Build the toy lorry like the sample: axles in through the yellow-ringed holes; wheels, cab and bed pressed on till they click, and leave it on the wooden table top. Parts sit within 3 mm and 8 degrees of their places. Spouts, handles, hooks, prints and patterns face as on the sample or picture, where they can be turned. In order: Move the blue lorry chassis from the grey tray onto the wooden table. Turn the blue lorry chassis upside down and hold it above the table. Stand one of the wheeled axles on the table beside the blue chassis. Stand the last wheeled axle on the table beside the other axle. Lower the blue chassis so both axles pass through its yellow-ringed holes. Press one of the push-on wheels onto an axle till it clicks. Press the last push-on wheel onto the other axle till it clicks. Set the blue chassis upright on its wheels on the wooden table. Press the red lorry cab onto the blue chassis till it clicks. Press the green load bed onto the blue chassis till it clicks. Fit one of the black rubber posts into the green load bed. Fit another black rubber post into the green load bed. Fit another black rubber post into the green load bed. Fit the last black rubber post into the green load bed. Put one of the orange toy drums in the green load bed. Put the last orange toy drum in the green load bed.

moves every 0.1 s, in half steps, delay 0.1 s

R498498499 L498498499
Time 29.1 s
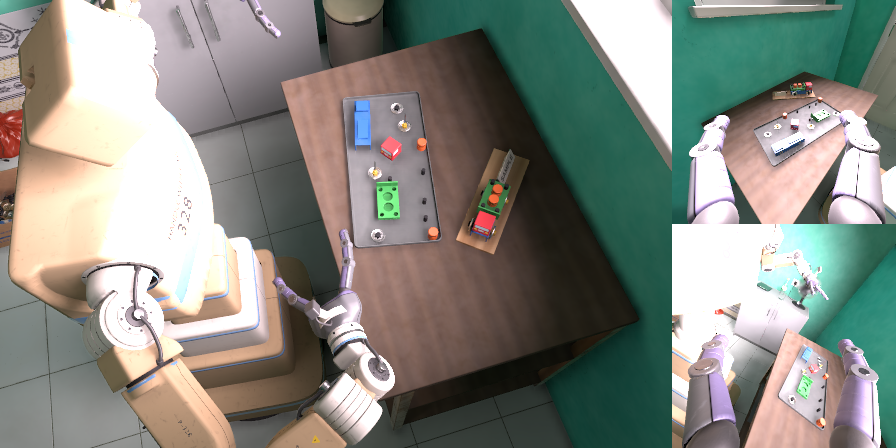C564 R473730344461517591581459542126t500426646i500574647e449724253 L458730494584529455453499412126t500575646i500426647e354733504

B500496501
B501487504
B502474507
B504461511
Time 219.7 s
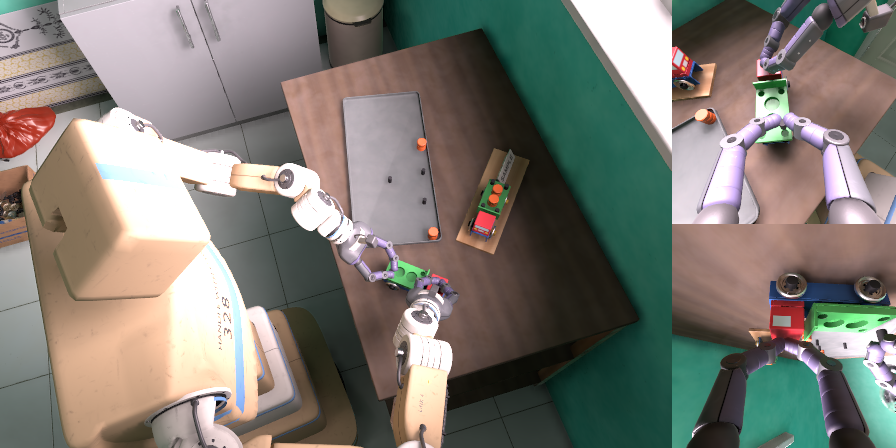C564 R535794355529570565409500542000t500495644i500505645e510727256 L509793363566568469453505412000t500507644i500490645e415766410

Rt500521489i500468480
hold
hold
hold
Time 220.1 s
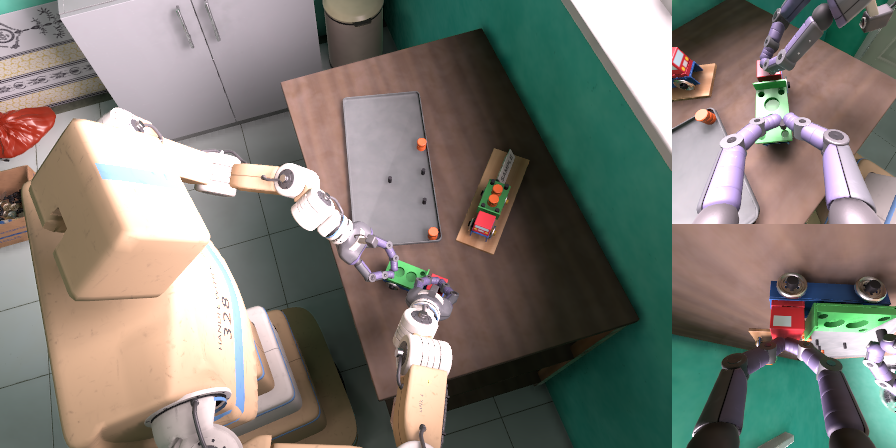C564 R535794355529570565409500542000t500495645i500505646e510727256 L509793363566568469453505412000t500507644i500490645e415766410

hold
L492506502
L487514504
L489514504
L494508502
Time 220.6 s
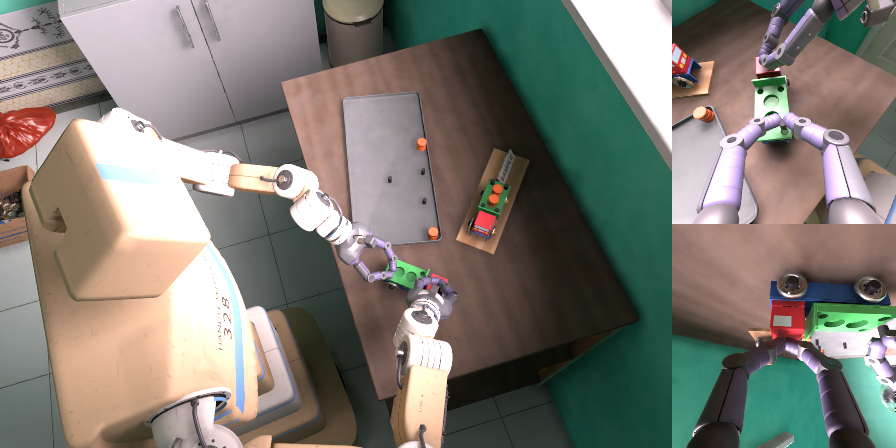C564 R535794355529570565409500542000t500496645i500505646e510727256 L508794363566568468453504412000t500507644i500490645e413766411

L498504501
L498504501
L498506501
L498506501
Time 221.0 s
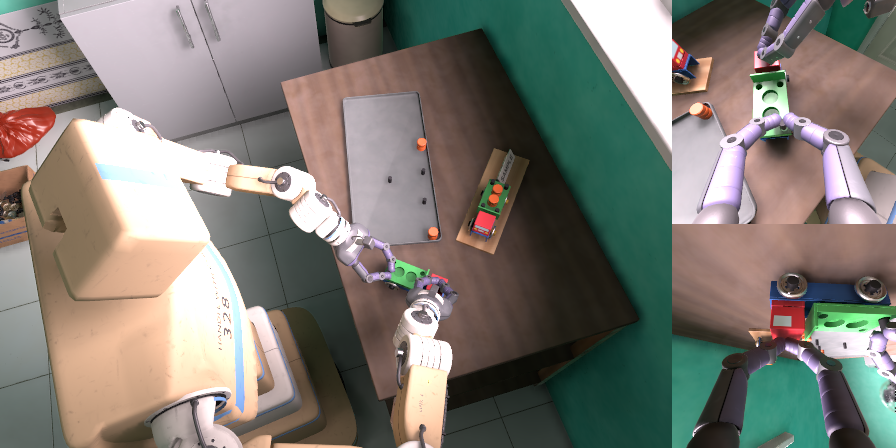C564 R535794355529570565409500542000t500496645i500505646e510727256 L508796363566568469453505412000t500507644i500490645e412767411

L498508501
L498508501
hold
hold
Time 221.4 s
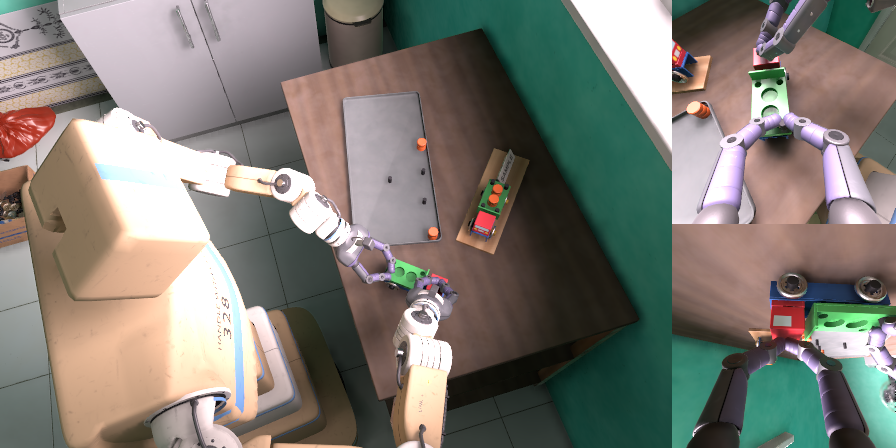C564 R535794355529570565409500542000t500496645i500505646e510727256 L508798363566568468453505412000t500507644i500490645e411767411

hold
L498506501
L498510501
L498512501
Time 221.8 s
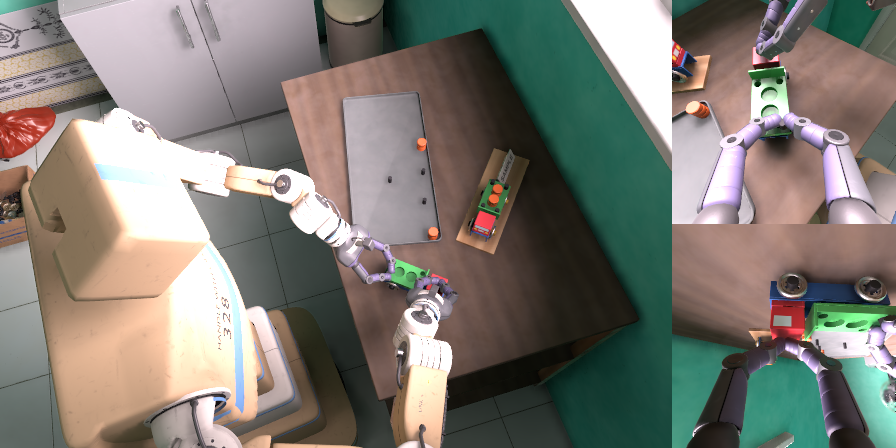C564 R535794355529570565409500542000t500496645i500505646e510727257 L508798363567568468453505412000t500507644i500490645e411767411

L498512499
L496514499
L496518501
hold
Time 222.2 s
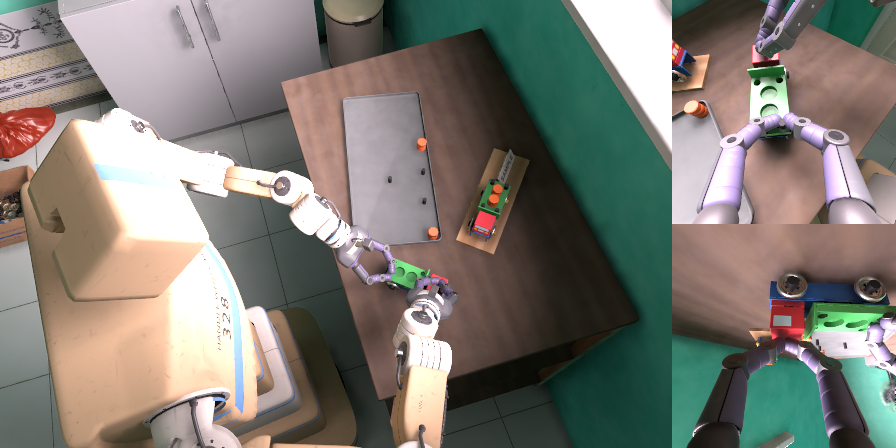C564 R535794355530570565409500542000t500495645i500505646e510727257 L508799363567567468454505412000t500507644i500490645e411767411

Lt500472482i500541472
hold
hold
L496508501
L494500502t500478488i500532481
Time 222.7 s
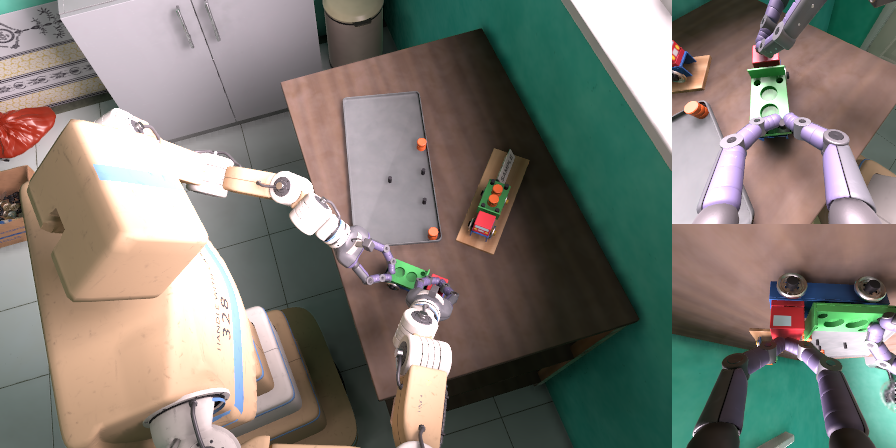C564 R535794355530570565409500542000t500495645i500505646e510727257 L508799363567567468453505412000t500507644i500490645e411767411

L496500501t500492496i500512495e508496506
L498498499t500501500i500499500
Lt500503500i500498500
L498500499t500504500i500497500
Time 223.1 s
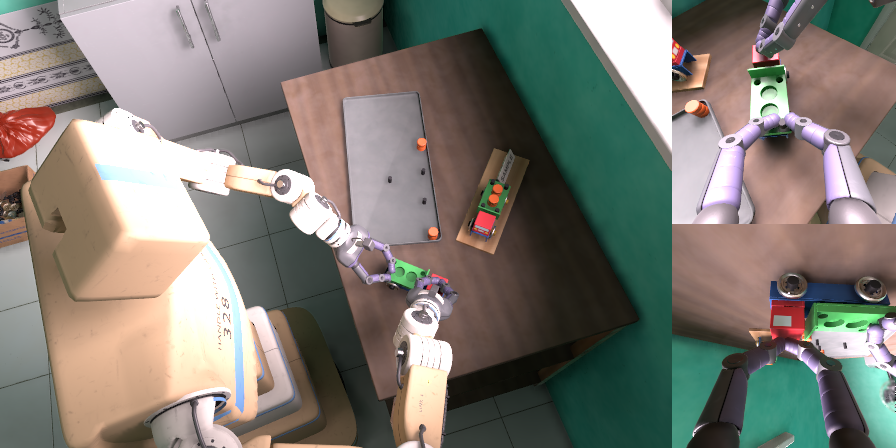C564 R535794355529570565409500542000t500495645i500505646e510727257 L508799363566568469454505412004t500509645i500488646e411767412

hold
L496496501i500498500
L495482504
L494464508500498500500t500505500i500495500
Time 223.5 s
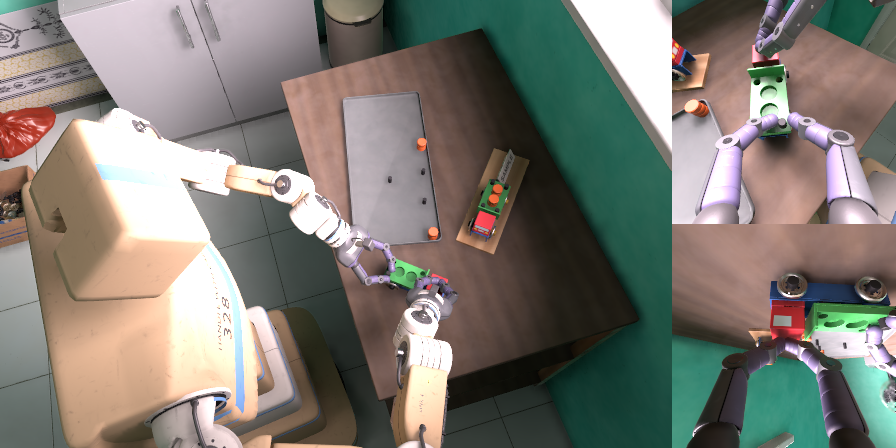C564 R535794355529570565409500542000t500495645i500505646e510727257 L507798364566568469453505412009t500512645i500486645e411767412

L501450529500492500500t500506501i500496501
L509448556500482500500t500506501
L518472580499474502500
L526498592497470503500t500502500
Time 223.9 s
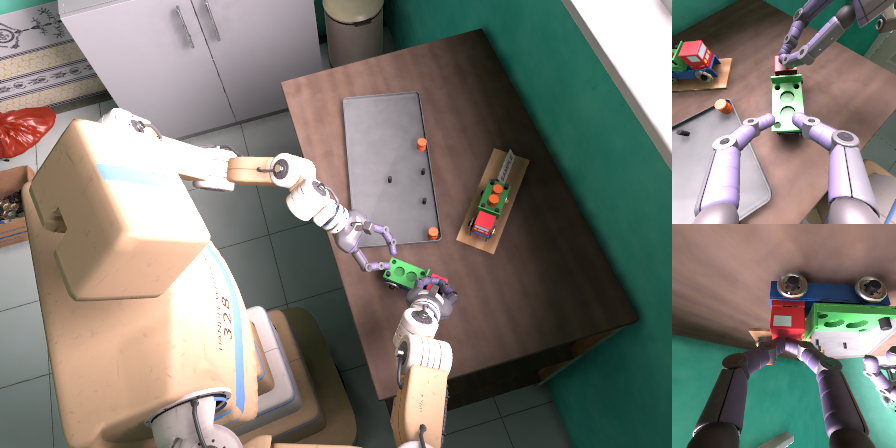C564 R535794355529570565409500542000t500495645i500505646e510727256 L509789372569568474461504408019t500518646i500482646e413766413

L530514598496468501500
L530518599498466501500t500501500i500499500
L530518599498466501500e499490523
R497504497 L530516599498466501500e505486524
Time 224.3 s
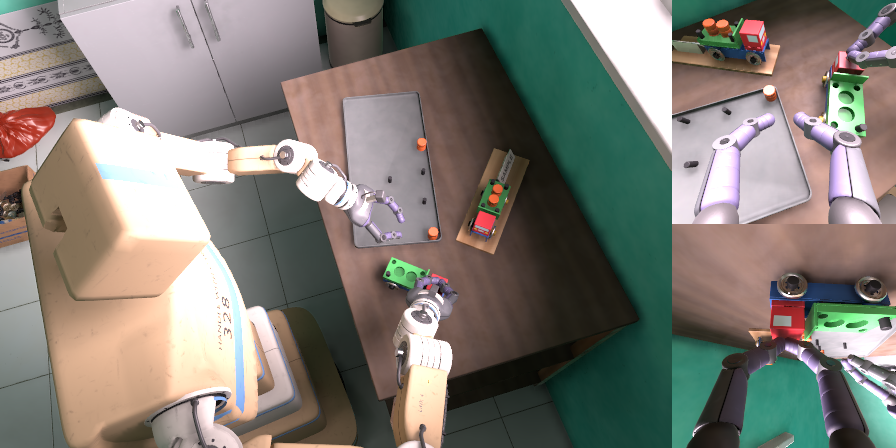C564 R535794355529570565409500542000t500495645i500505646e510727256 L515793392572569488482501402021t500519646i500481646e412765417

L528516592500468500500
L525514580500472500500
L518510559500480500500
L512504540500486500500
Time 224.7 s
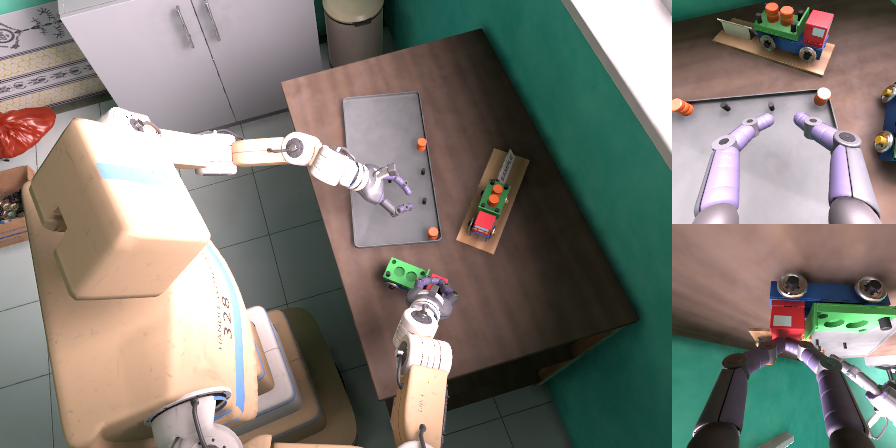C564 R535794355529570565409500542000t500495645i500505646e510727256 L521796411572569503503500400022t500520646i500481646e413762421

L503500518
hold
L498498501
hold
hold
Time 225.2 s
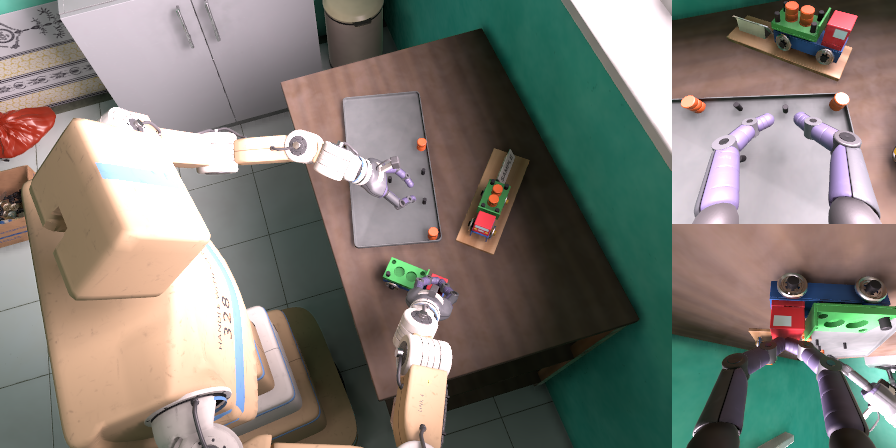C564 R535794355529570565409500542000t500495645i500505646e510727256 L522797414572569505507500400022t500520646i500481646e414762421

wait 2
L510510499
L521524500
L527532498
L527534500
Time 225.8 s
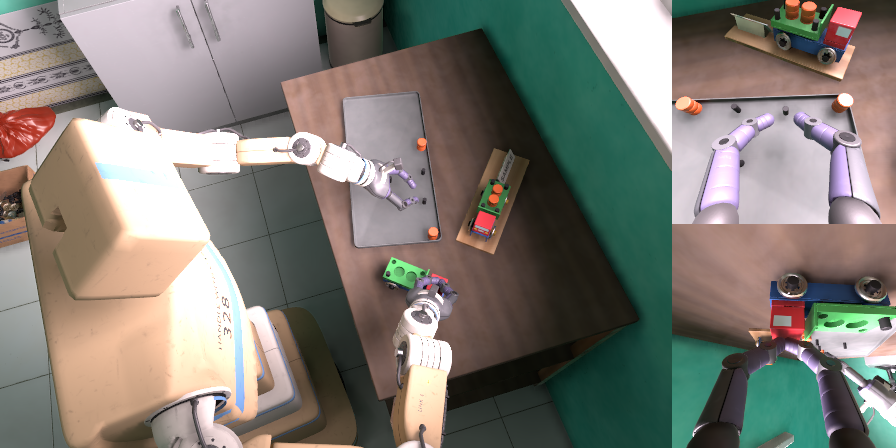C564 R535794355530570565409500542000t500495645i500505646e510727256 L525800415572569505507500400022t500520646i500481646e416761421

L525530501
L518524499t500496500i500504500
L510512499
L504504499t500496500i500504500
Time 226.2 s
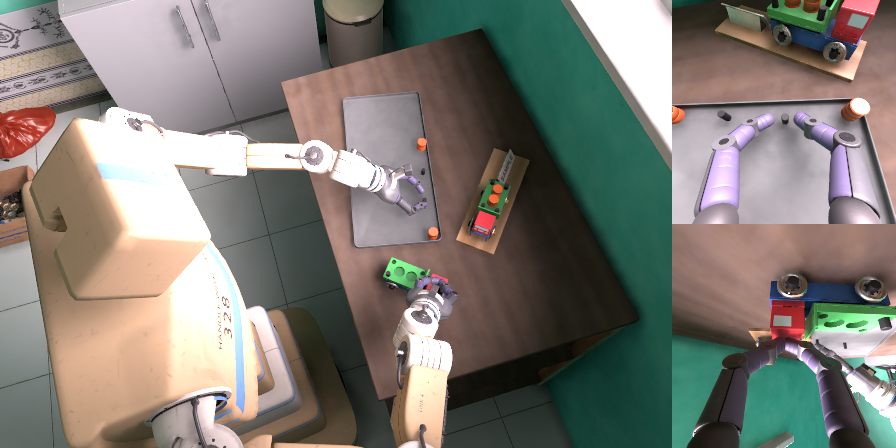C564 R535794355529570565409500542000t500495645i500505646e510727256 L530806415572569505507500400021t500519646i500481646e421760418

L500500500t500496500i500504500
Lt500496500i500504500
Lt500496500i500504500
Lt500496500i500504500
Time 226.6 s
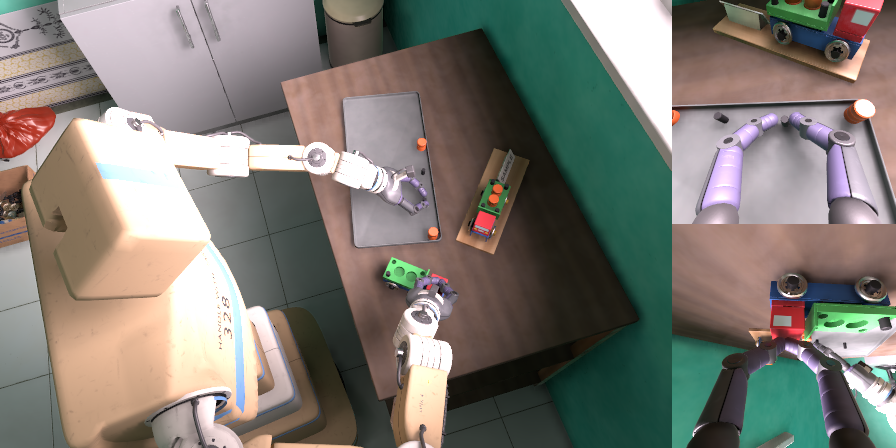C564 R535794355529570565409500542000t500495645i500505646e510727256 L531807415572569506507500400010t500513646i500486646e421760418

Lt500496500i500504500
Lt500495498i500509497
Lt500483491i500526486
Lt500473483i500539473
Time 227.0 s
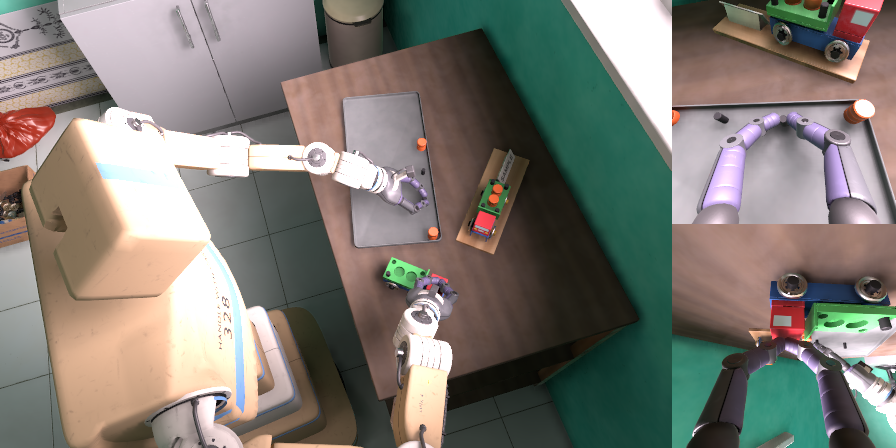C564 R535794355529570565409500542000t500495645i500505646e510727256 L531807415572569506507500400006t500511646i500488647e421760418

Lt500471481i500541470
Lt500471481i500541470
Lt500472482
hold
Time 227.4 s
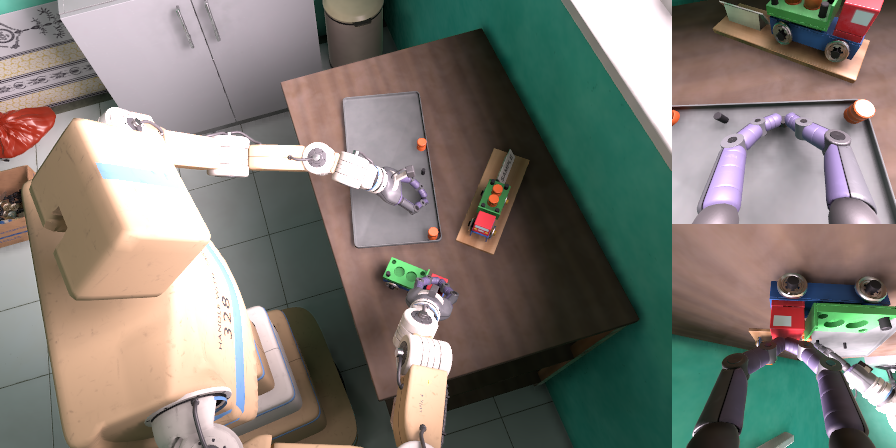C564 R535794355529570565409500542000t500495645i500505646e510727256 L531807415572569506507500400001t500508644i500490645e421760418

hold
L497476497
L493456490500502500500e503494510
L483444465500512500500e497498509
L472446437500522500500e492504502
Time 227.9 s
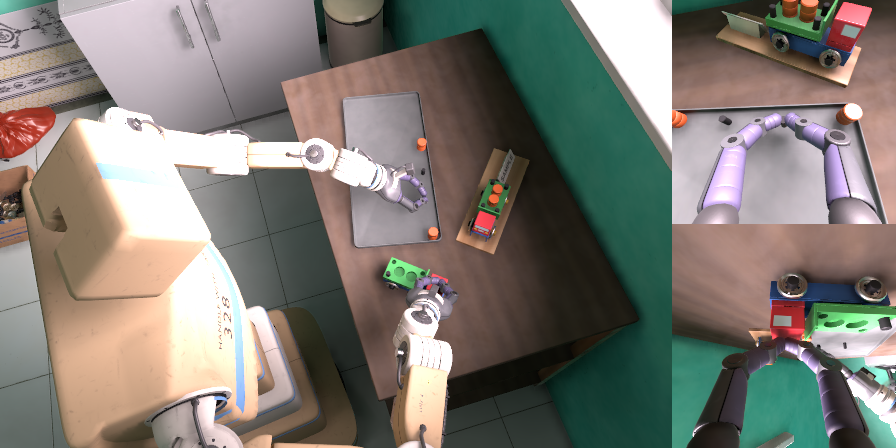C564 R535794355529570565409500542000t500495645i500505646e510727256 L530802413572569505506500400001t500508644i500490645e421760419

L461460414500532500500e488510495
L456476403500536500500
L454486397500540500500
L453488395500540500500
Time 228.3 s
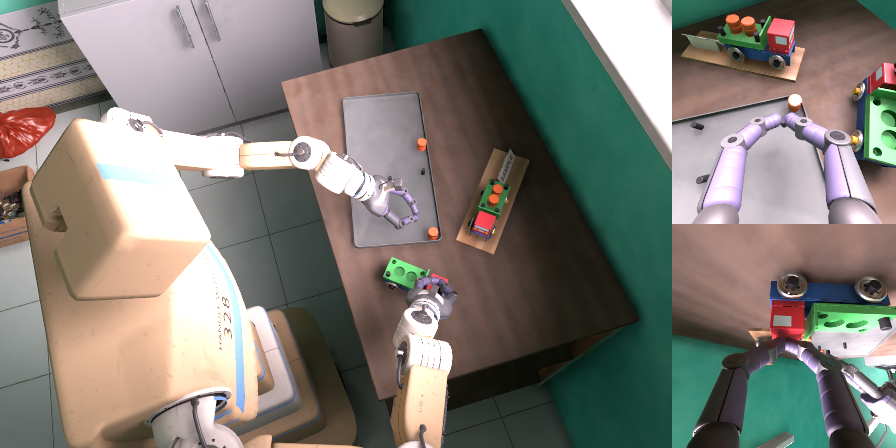C564 R535794355529570565409500542000t500495645i500505646e510727256 L521795393571569487481501402001t500508644i500490645e417762418

L456488398498538501500
L459488406498536501500
L468492428501528502500
L479494452501518502500
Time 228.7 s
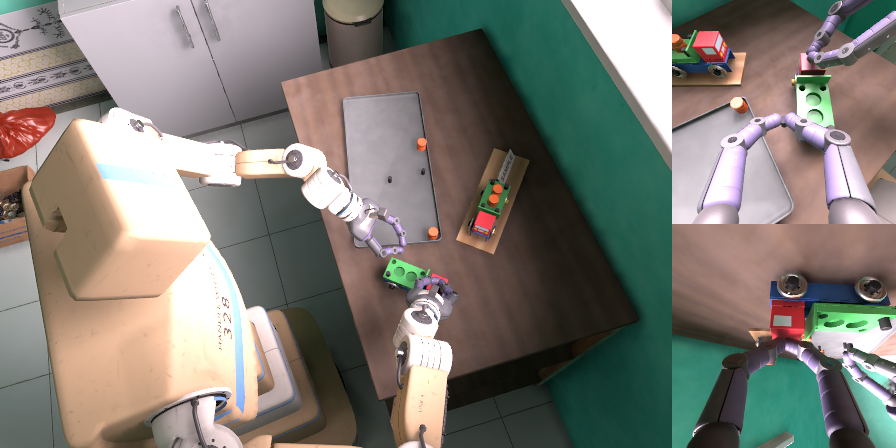C564 R535794355529570565409500542000t500495645i500505646e510727256 L514793376567569472460501408001t500508644i500490645e417764415

L490496474498510501500
hold
hold
hold
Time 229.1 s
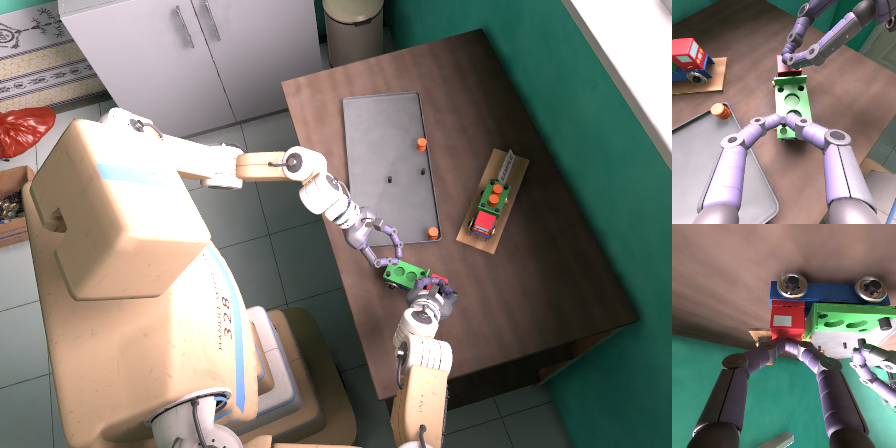C564 R535794355529570565409500542000t500495645i500505646e510727256 L512793371565569467454500411001t500508644i500490645e417764413

hold
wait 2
L493506504e493500511
L488514508499500498500
L490512507
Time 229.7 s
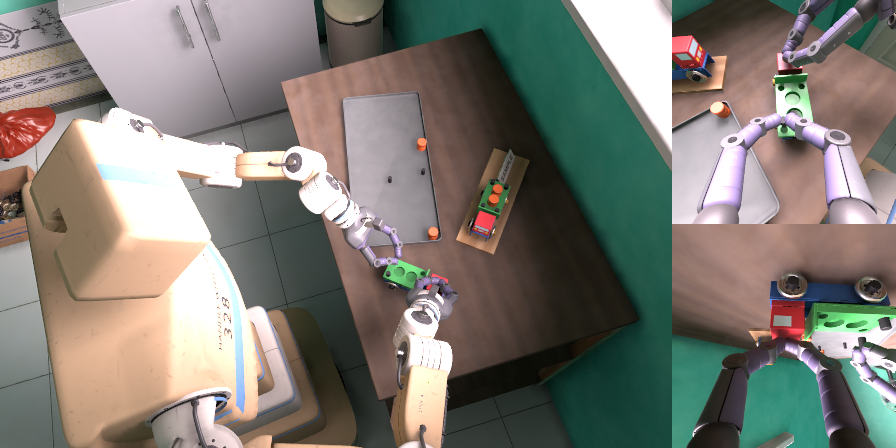C564 R535794355529570565409500542000t500495645i500505646e510727256 L511794372565569467454500411001t500508644i500490645e417764414

L494506502499500498500
L498504501
L498506499
L498506499
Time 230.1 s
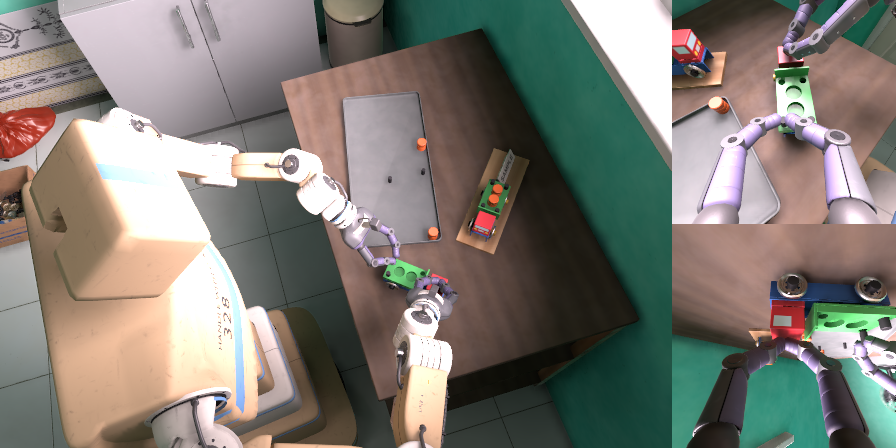C564 R535794355529570565409500542000t500495645i500505646e510727256 L511796372565568467454500411001t500508644i500490645e414765415

L498506499
L498506501
L498508501
hold
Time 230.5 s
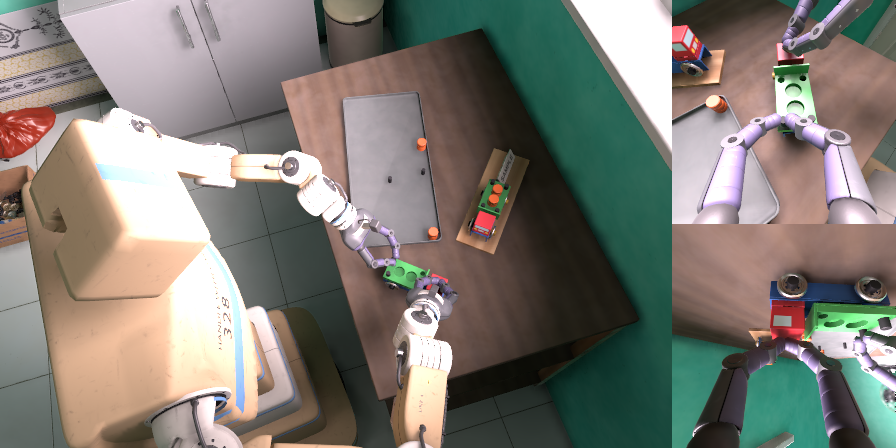C564 R535794355529570565409500542000t500495645i500505646e510727256 L511797372565568467454500411001t500508644i500490645e414765415

hold
hold
L498504501
L498508501
L498512501
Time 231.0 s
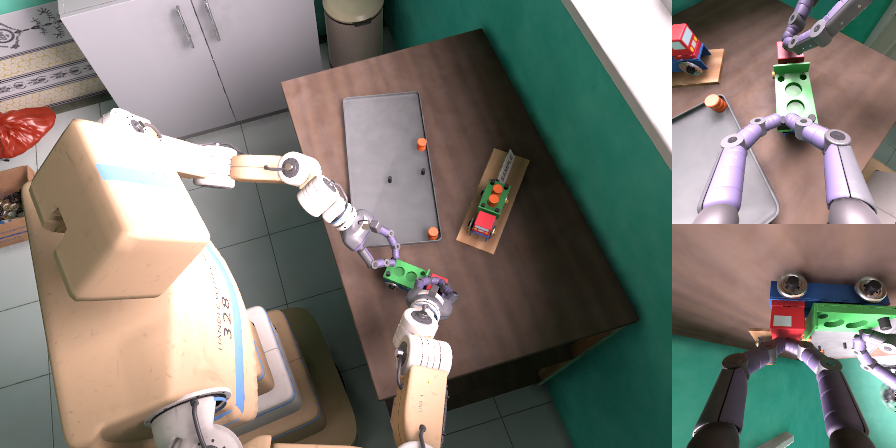C564 R535794355529570565409500542000t500496645i500505646e510727256 L511798372565568467454500411001t500508644i500490645e413765415

L498512501
L496516501
L496518501
hold
